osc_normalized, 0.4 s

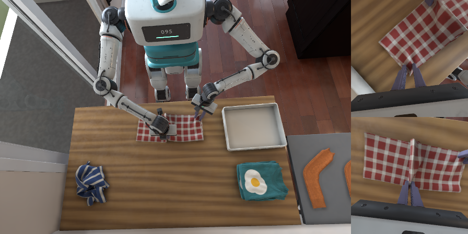R 522 -51 852, 0 0 -100, 3 100 0, 8. L 409 136 817, 20 -19 -96, -55 -83 5, 22. Base. Camera 744 64 1899, -30 -6 -95, 3 100 -7

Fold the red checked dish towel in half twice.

[0.000, 0.000, 0.000, 0.000, 0.000, 0.000, 0.91, 0.013, 0.021, 0.013, -0.031, 0.016, 0.010, 0.72, 0.000, 0.000, 0.000]
